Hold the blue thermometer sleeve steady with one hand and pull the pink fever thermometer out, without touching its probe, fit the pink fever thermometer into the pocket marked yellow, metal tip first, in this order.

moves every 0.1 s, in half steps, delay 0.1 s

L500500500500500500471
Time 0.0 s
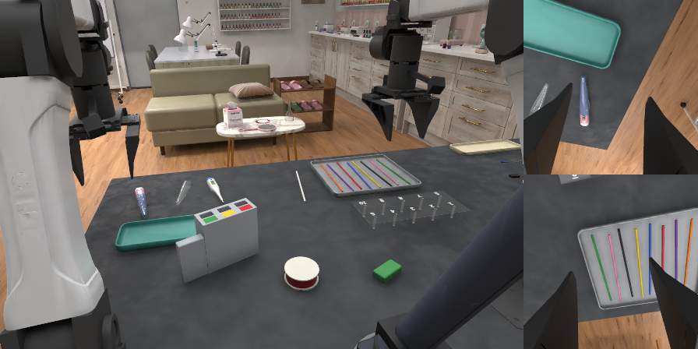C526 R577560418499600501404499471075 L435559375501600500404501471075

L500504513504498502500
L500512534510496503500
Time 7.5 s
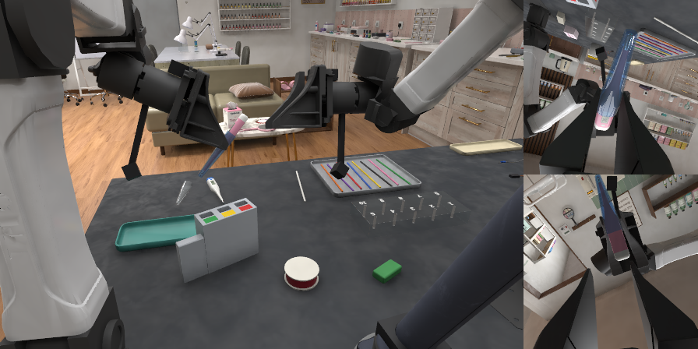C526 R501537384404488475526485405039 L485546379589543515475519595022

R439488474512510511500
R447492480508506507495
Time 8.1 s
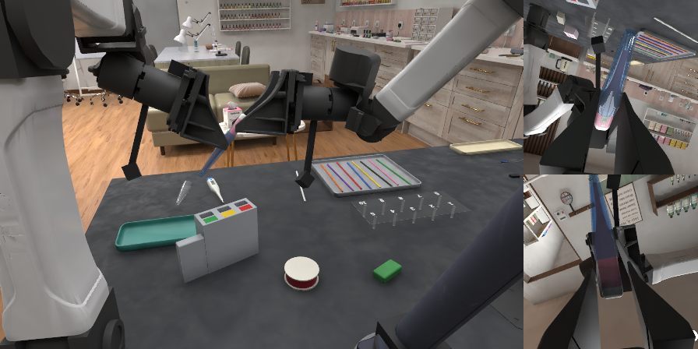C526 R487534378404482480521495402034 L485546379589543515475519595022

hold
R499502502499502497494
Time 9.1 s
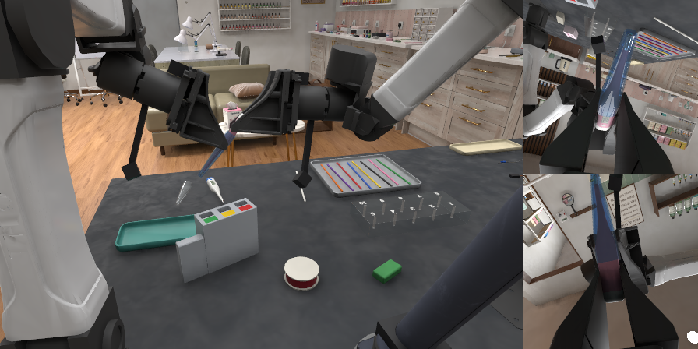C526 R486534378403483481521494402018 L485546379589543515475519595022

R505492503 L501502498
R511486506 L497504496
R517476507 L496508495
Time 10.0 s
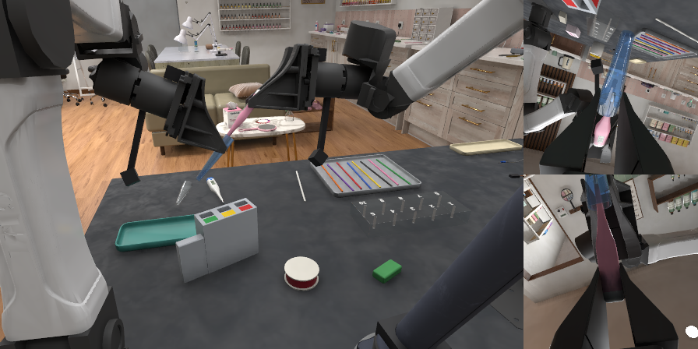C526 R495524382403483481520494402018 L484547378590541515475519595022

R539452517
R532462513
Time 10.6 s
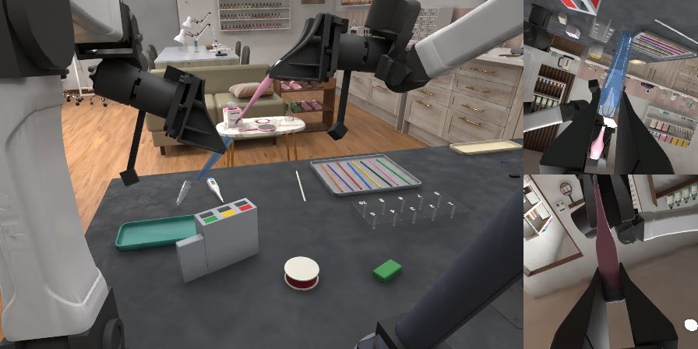C526 R503515386403483481520494402018 L484547378590541515475519595022

hold
L489508503495494504500
L482512508493488508500
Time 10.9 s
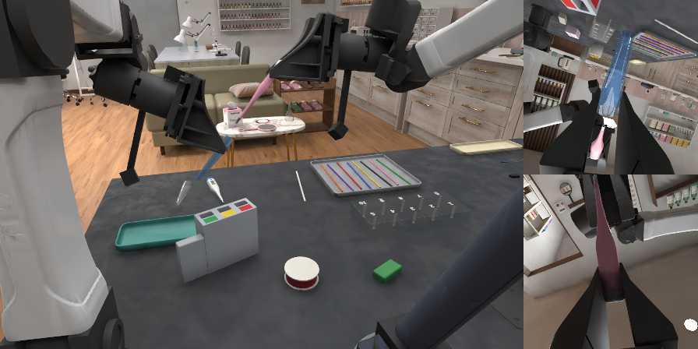C526 R503515386403483481520495402018 L484547378590542515475519595022

L474514513490480510500
L468514517486474513500
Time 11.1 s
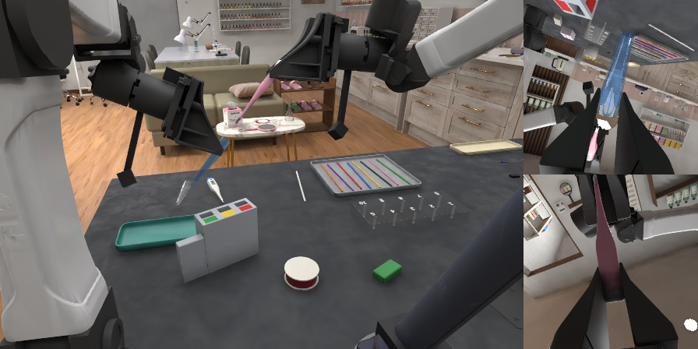C526 R503515386403483481520495402018 L482548379588544518470521593022

L462516520483468514500
R499498497498500499500 L458518523482464515500
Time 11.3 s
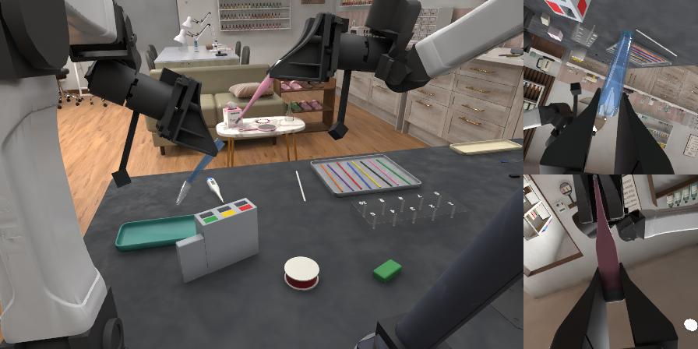C526 R503515386403483481520495402018 L479550381584549523461524589022

R496500495499506497500 L457518524481462515500
R494502494499512493500 L457518524481462515500
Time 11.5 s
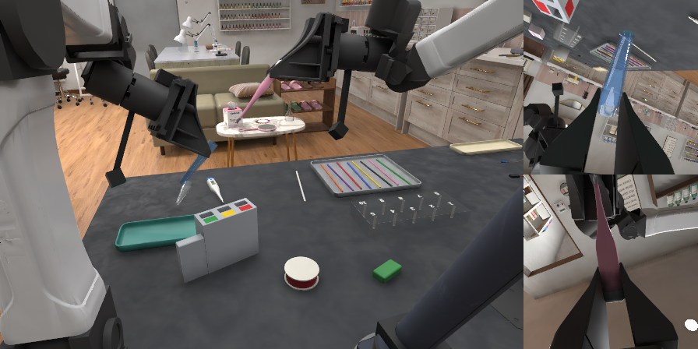C526 R502515385403483481520494402018 L475551383579554530450527582022

R490506490500520487500 L458518523481464515500
R485512485499524481500 L455516523482464515500
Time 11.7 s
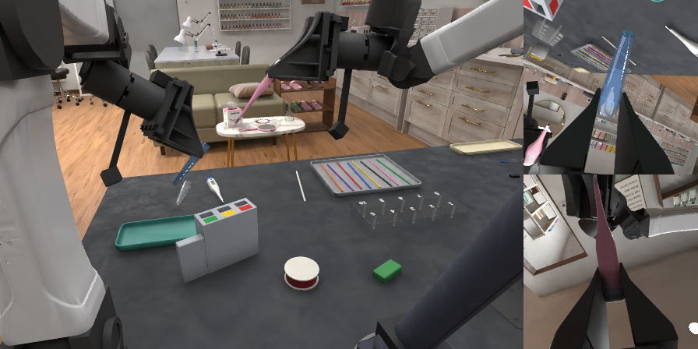C526 R502515385402485485516494401018 L471553385572559535440530574022

R482514483501530478500 L455516523482462515500
R480514482502532476500 L456516526482462515500
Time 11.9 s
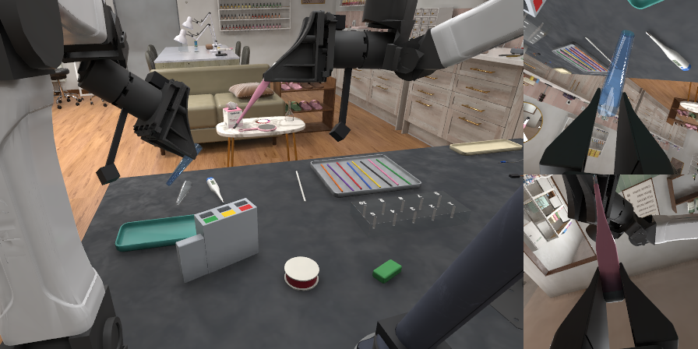C526 R500516383401491493507492401018 L468555387565565539430531565022

R481516481503534474500 L456516526481462515500
R482516479503534474500 L456516526481462515500
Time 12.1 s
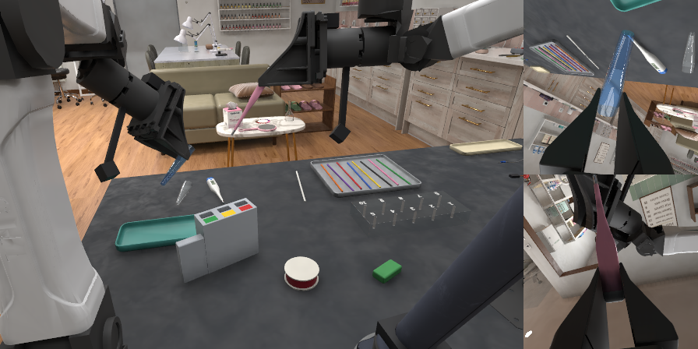C526 R498518382400499504496493400018 L464556389557570542422531554022

R484516480502534476500 L454518525482462515500
R484514480502534476500 L455520523482462515500
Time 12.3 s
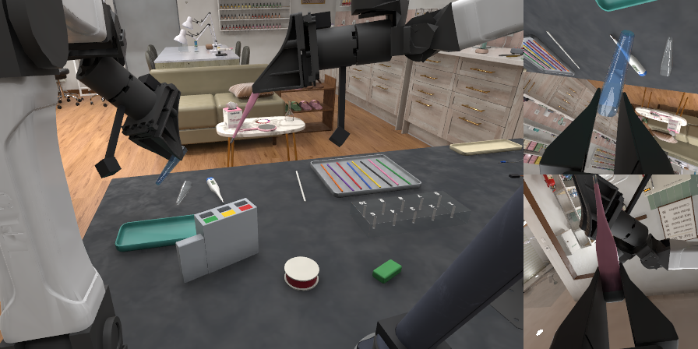C526 R496519380401507515485494401018 L460558391548576544415530542022

R484514480502534476500 L455520523482462515500
R484512480502534476500 L455518523483464514500
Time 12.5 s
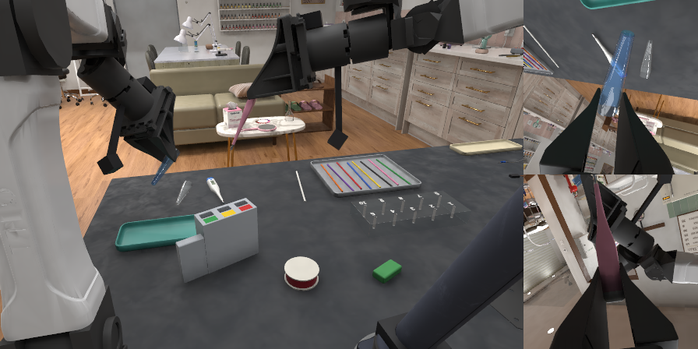C526 R495521378404515525474495404018 L456559393539580545409528530022

R484514480503534474500 L456518522481464515500
R483516477501534473500 L456518522481462515500
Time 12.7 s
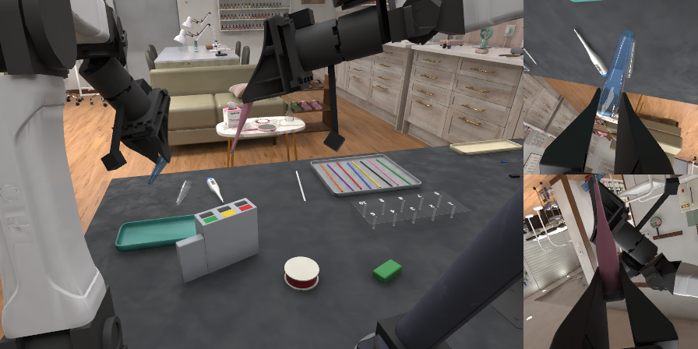C526 R493522376409522536463498407018 L452561396530584545405525519022

R483516477500534475500 L455518521481462515500
R483514477500534475500 L455518519481462515500
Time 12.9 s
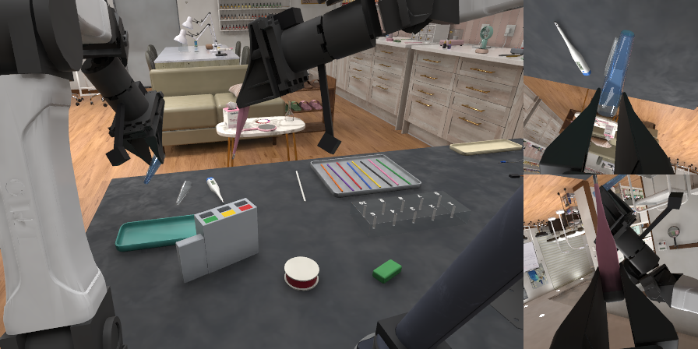C526 R491523374416530545453502412018 L448563398521588542402521505022

R485514478502534476500 L456520517481462515500
R485514478502534476500 L456522517481462515500
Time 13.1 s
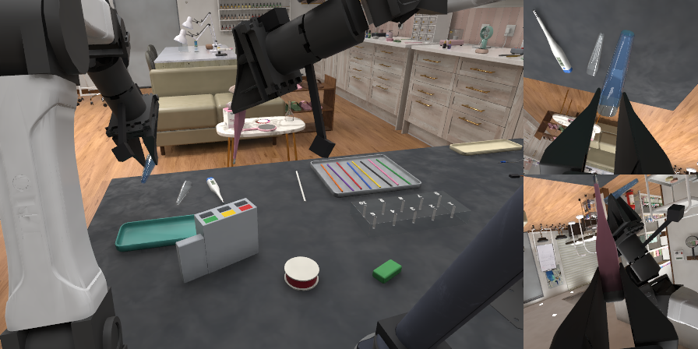C526 R489525371424536554444506417018 L444564400512591539402516493022

R485514478502534476500 L459538521481462515500
R485512478502534476500 L461556522482464513500
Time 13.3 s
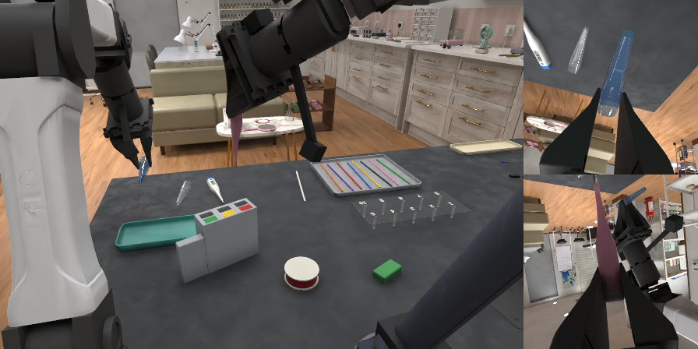C526 R488526369433541561437511423018 L440566401503594534403511480022

R484512475501532478500 L469578519485472510500
R482516474501532478500 L479588514492482507500
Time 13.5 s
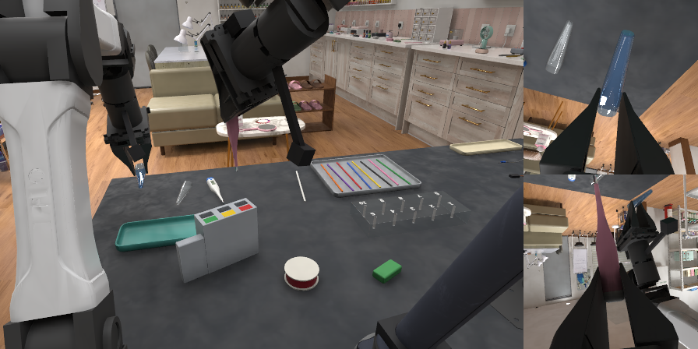C526 R486527367443546568430516431018 L436572403496596529405505469022

R478520470503526481500 L486584508495490504500
R473524465503522486500 L493570505
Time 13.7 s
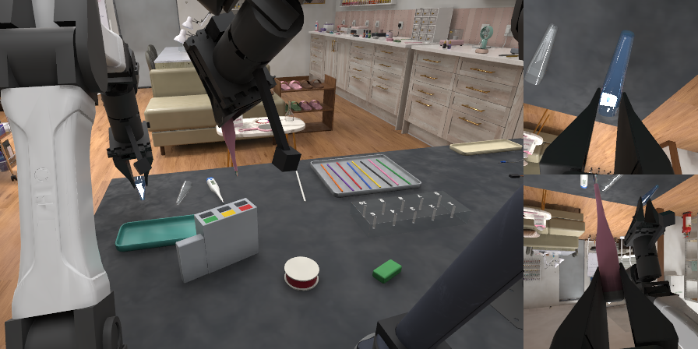C526 R484529364453550573425521437018 L435580405493596526407503465022

R474522463 L496550503
R478520470502506496500 L497534501500498500520
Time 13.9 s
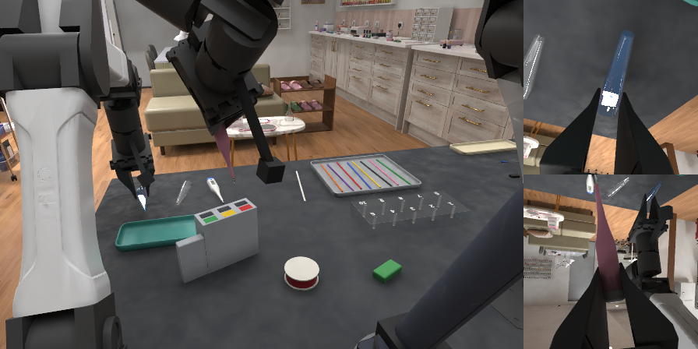C526 R482531361460551576422525442018 L434586405492596525407502464022

R487512482501502498500 L497520501
hold
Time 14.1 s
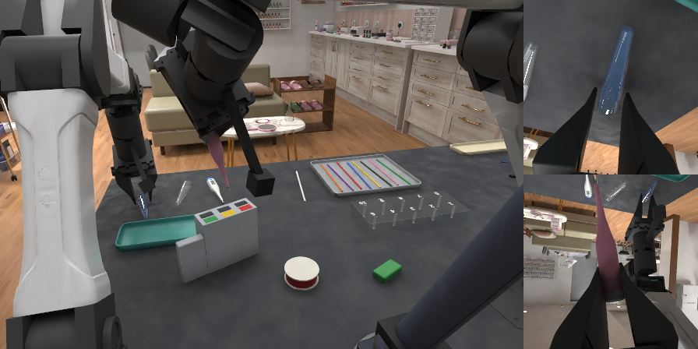C526 R480533358461552576422525443018 L434588405492596525407502464039

hold
L499504502
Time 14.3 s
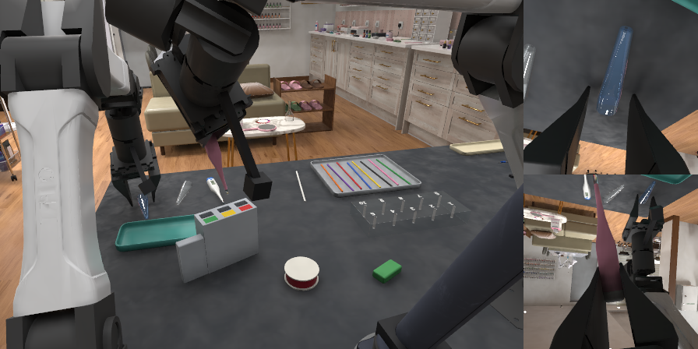C526 R480533358461552576422525443018 L434589405492596525407502464041

hold
L499502502
L499490497
L502472492
L503446486
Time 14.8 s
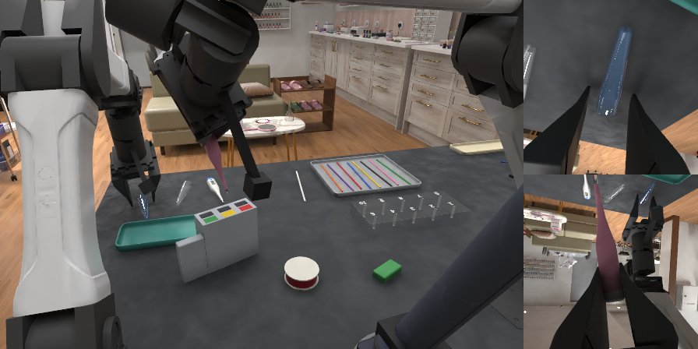C526 R480533358461552576422525443018 L434588405492596525407502464042

L505428482502498501533
L507418479
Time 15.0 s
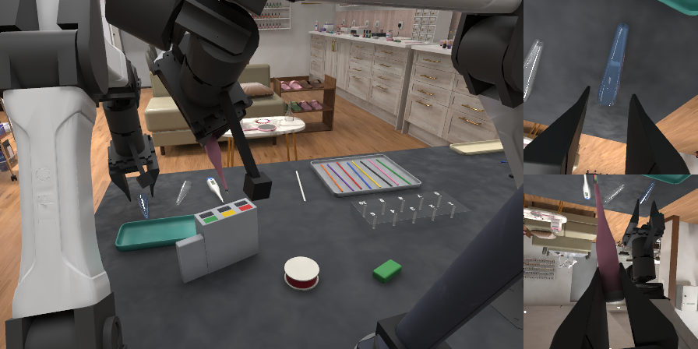C526 R480533358461552576422525443018 L435583403492596525407502464042

L505414478
L504422480
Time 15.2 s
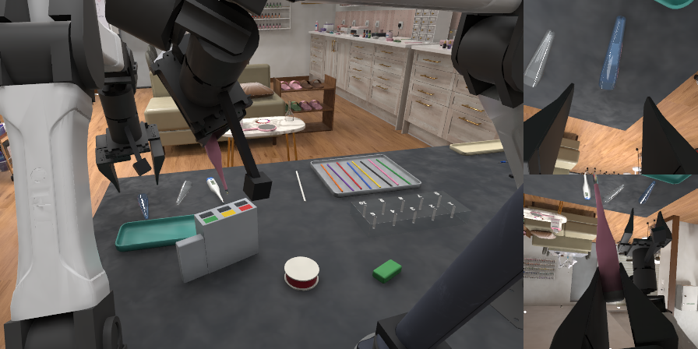C526 R480533358461552576422525443018 L435575401492596526407502463075

L502440483
L502464488
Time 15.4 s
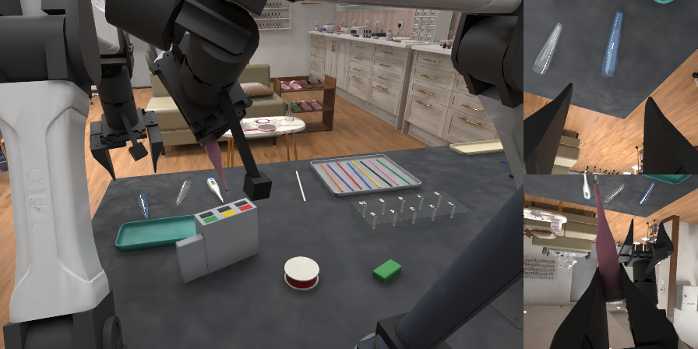C526 R480533358461552576422525443018 L436568400492596526407502463075

hold
hold
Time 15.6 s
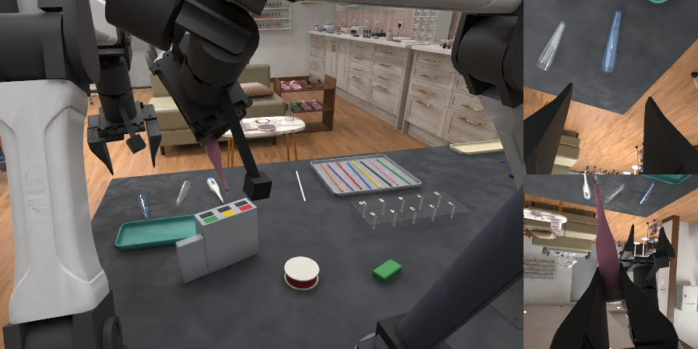C526 R480533358461552576422525443018 L436566399492596526407502463075

hold
R504500505496504507500
R508500507490504515500
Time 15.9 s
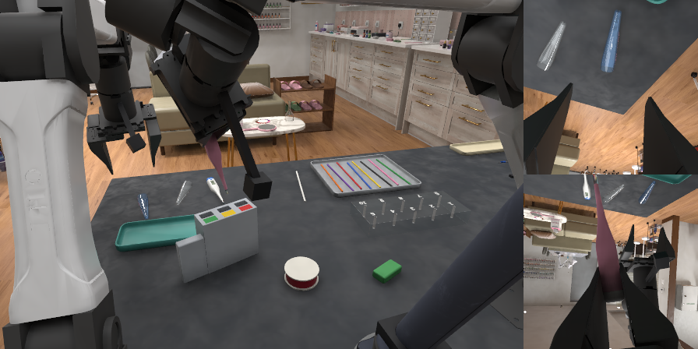C526 R480533358461552576422525443018 L436566399492596526407502463075

R510500507484504521500
R510498510482504524500
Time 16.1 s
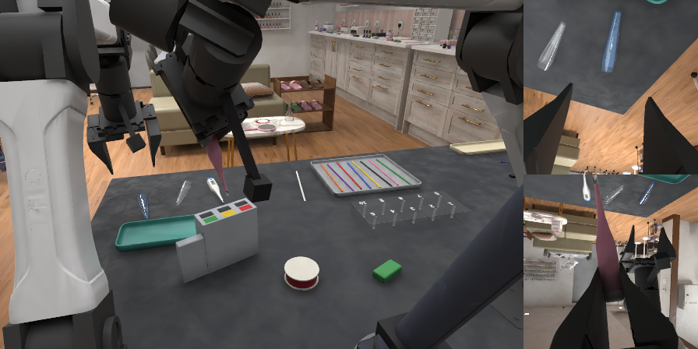C526 R480533358460552575420521443018 L436566399492596526407502463075

R510500507483504523500
R509502505485502519500
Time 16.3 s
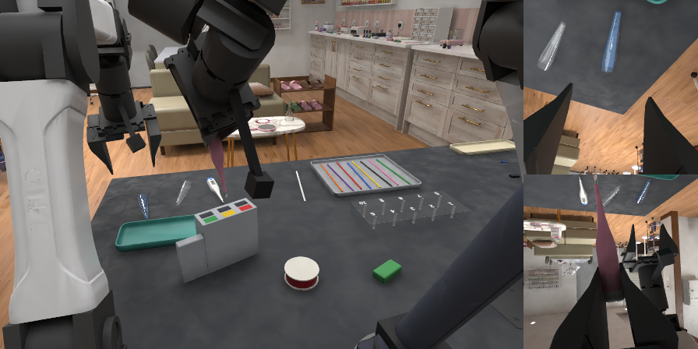C526 R481533359457553573419513443018 L436566399492596526407502463075

R505516503
R502530501
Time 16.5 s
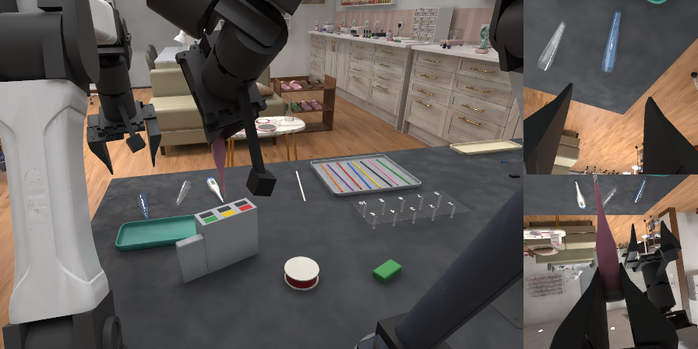C526 R482534360455554571417505444018 L436566399492596526407502463075

R498538499
R498540499
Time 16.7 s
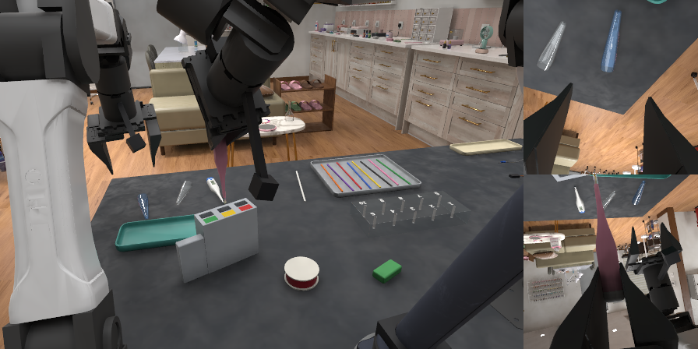C526 R483536360454554570417503444018 L436566399492596526407502463075

R498546499
R500552500
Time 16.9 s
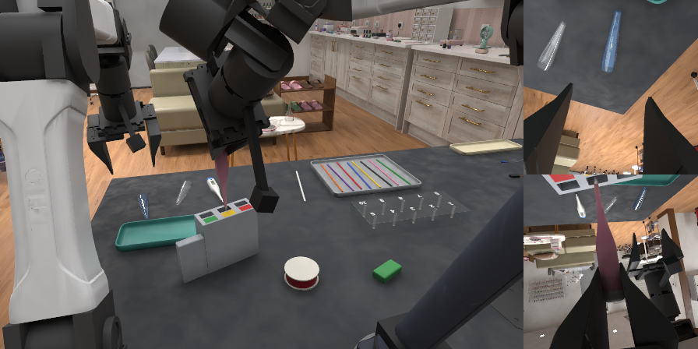C526 R483540360454554570417503444018 L436566399492596526407502463075

R499556502
R497554501
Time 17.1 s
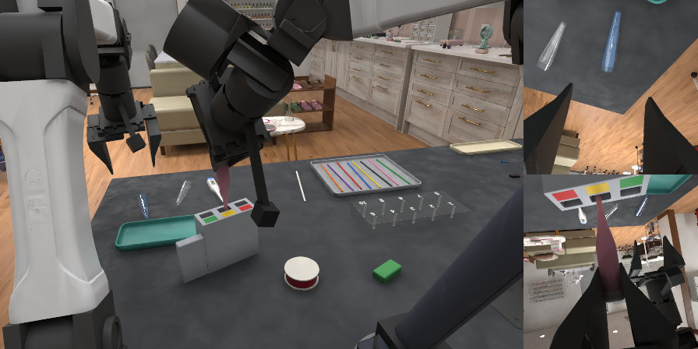C526 R483545360454554570417503444018 L436566399492596526407502463075

R496552498
R495548497
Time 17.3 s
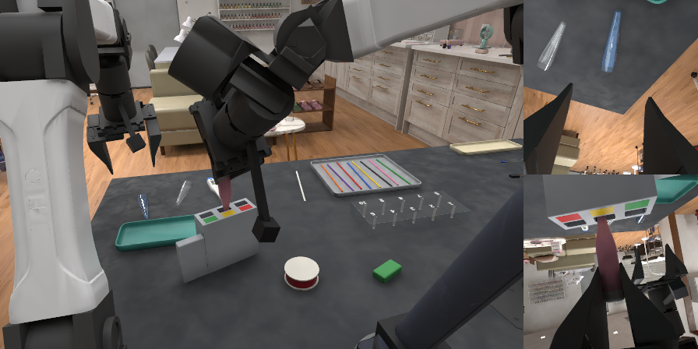C526 R483550360454554570417503444018 L436566399492596526407502463075

R496544500
R497540501
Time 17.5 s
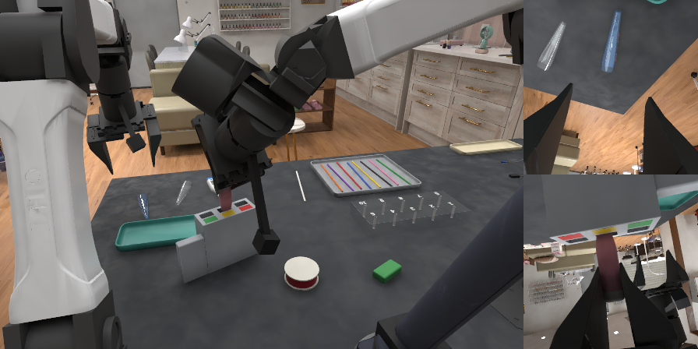C526 R482555360454554570417502444018 L436566399492596526407502463075

R500532500
R500524500
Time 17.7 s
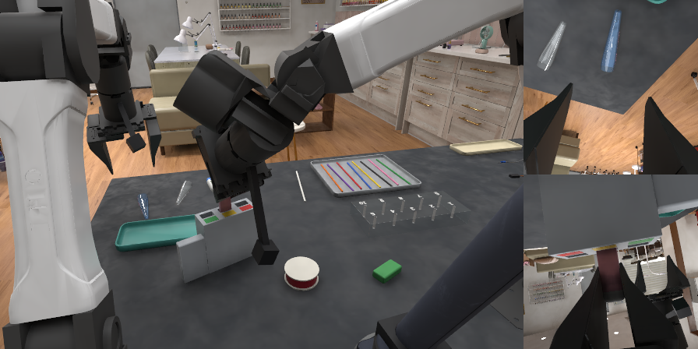C526 R482558360454554570417502444018 L436566399492596526407502463075

hold
hold
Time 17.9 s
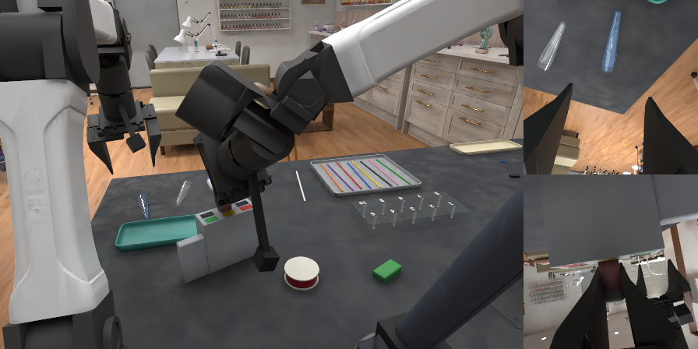C526 R482560360454554570417502444018 L436566399492596526407502463075

R500508500498500499500
hold
R500508500498500499518
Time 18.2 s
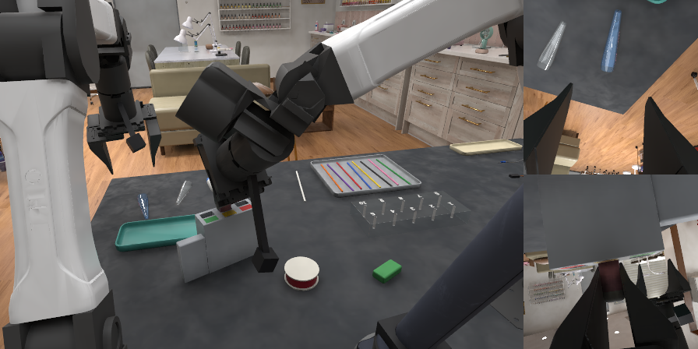C526 R482560360453553570417502444018 L436566399492596526407502463075

R503504499
R503500499498500499540
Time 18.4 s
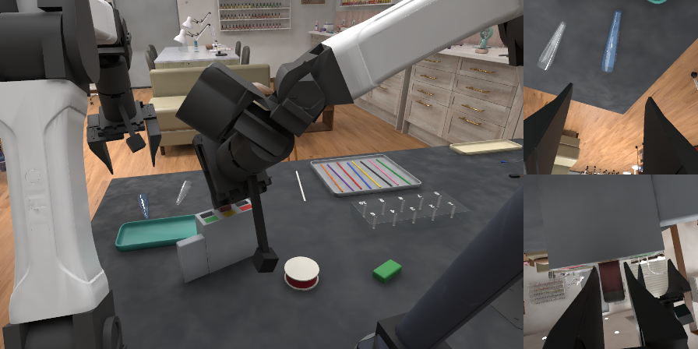C526 R482560360453554570417502444036 L436566399492596526407502463075

R501500498498500499539
hold
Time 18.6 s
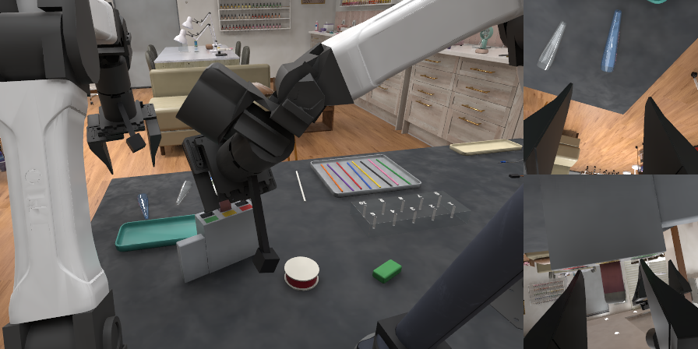C526 R482560360454554570417502444069 L436566399492596526407502463075

hold
R502500496
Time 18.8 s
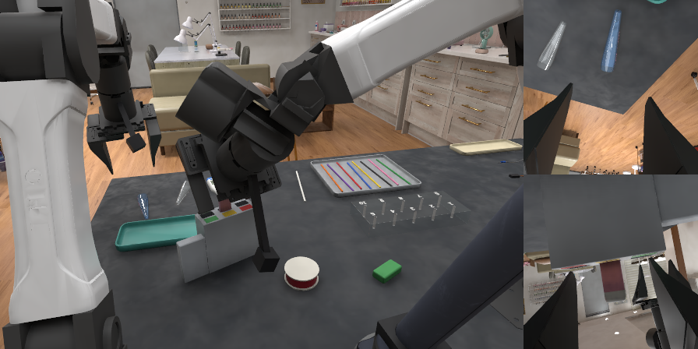C526 R482560360454554570417502444075 L436566399492596526407502463075

R509492487
R518480476
R528464461
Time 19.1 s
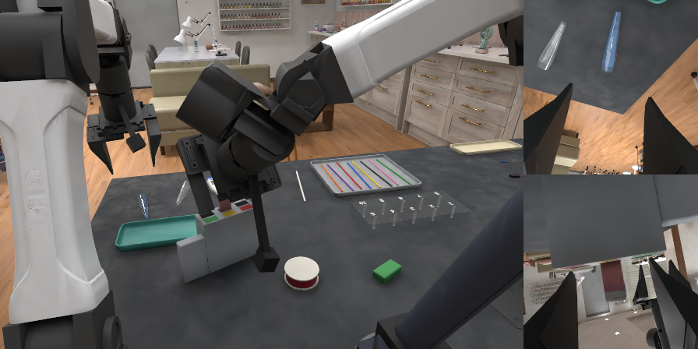C526 R483560359454554570417502444075 L436566399492596526407502463075

R535452448
R537444445
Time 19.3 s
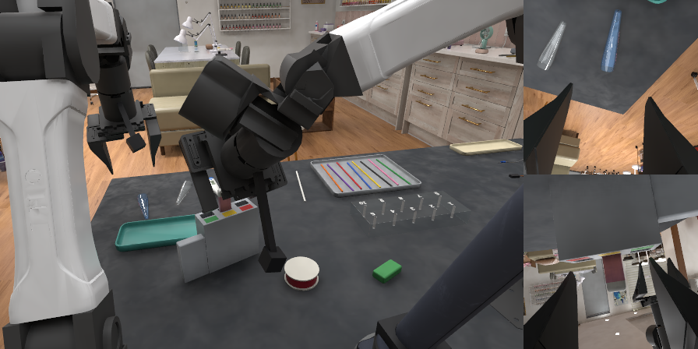C526 R485557356454555570417502444075 L436566399492596526407502463075

R536446451
R531452460
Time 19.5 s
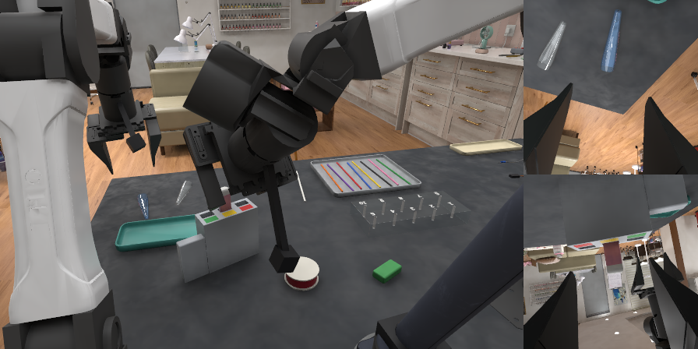C526 R488552350454555570417502444075 L436566399492596526407502463075

R525462470
R516476484
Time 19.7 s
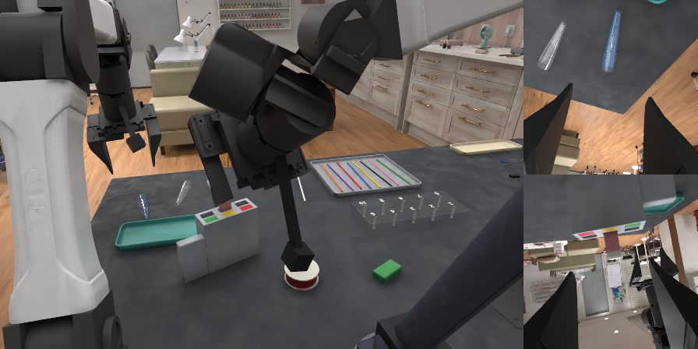C526 R491548346454555570417502444075 L436566399492596526407502463075

R508486493
hold
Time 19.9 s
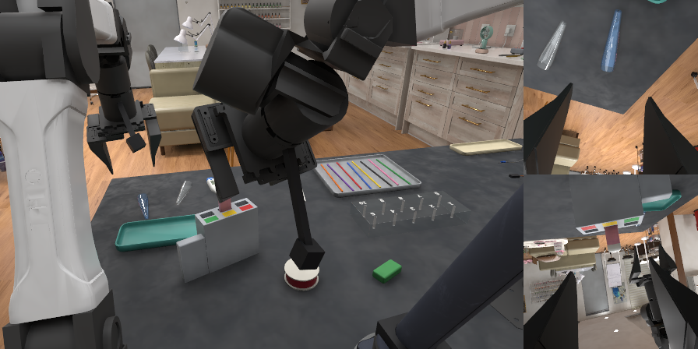C526 R493546344454555570417502444075 L436566399492596526407502463075

hold
hold
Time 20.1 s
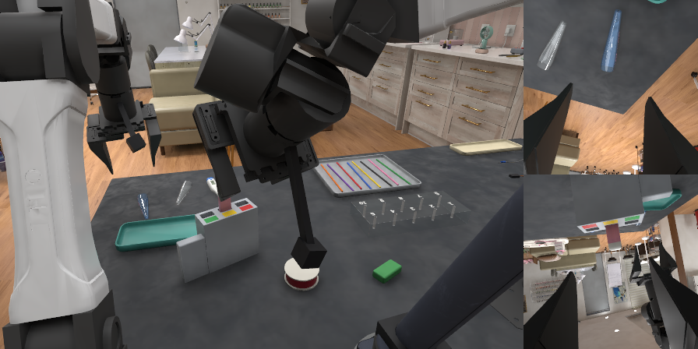C526 R493546344454555570418502444075 L436566399492596526407502463075

hold
hold
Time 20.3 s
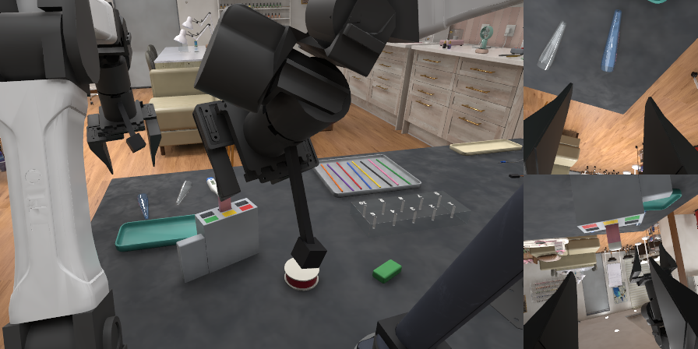C526 R493546344454555570418502444075 L436566399492596526407502463075

hold
hold
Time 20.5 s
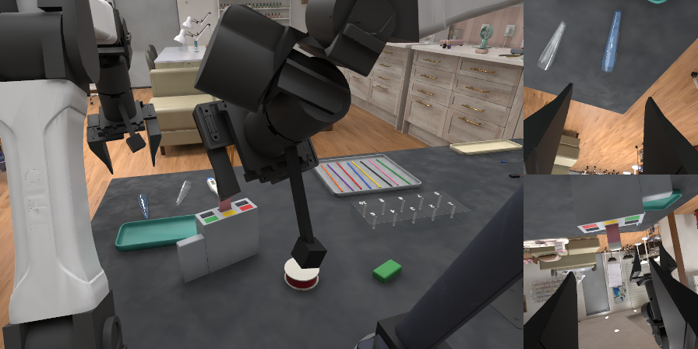C526 R493546344454555570418502444075 L436566399492596526407502463075

hold
hold
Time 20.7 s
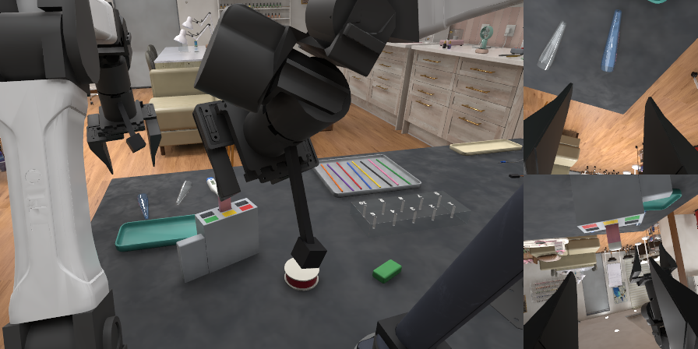C526 R493546344454555570418502444075 L436566399492596526407502463075

done
